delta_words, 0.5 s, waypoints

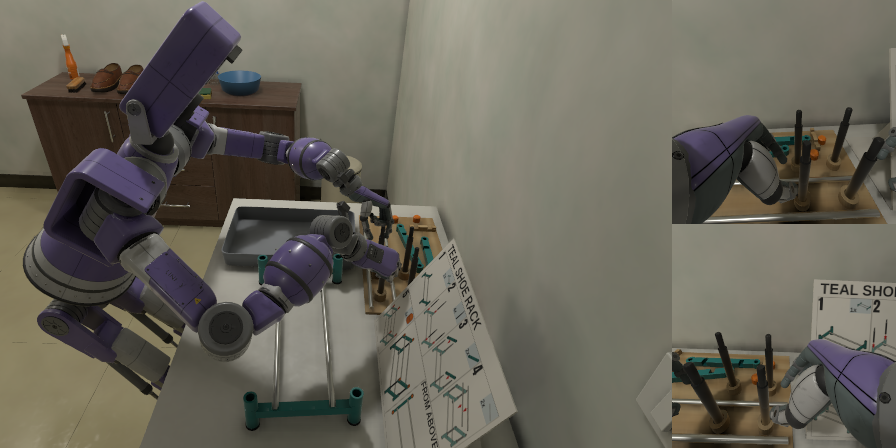R 144 700 856, 13 86 48, 96 0 -27, 17, tips 15 24 125, 15 69 125, 6 43 75, -10 40 66. L 146 700 1006, 13 87 -48, -97 0 -25, 17, tips 15 -24 125, 15 -69 125, 6 -44 74, -10 -40 66. Base. Camera 830, 2 56 83, 100 -4 0

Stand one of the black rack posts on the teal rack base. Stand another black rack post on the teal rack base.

R right 6 down 31 away 17 close 1t500500500i499500500m500500500r500500500 L right 5 down 31 near 18 tipaway 0 close 1t500500500i499500500m500500500r500500500 B500500500
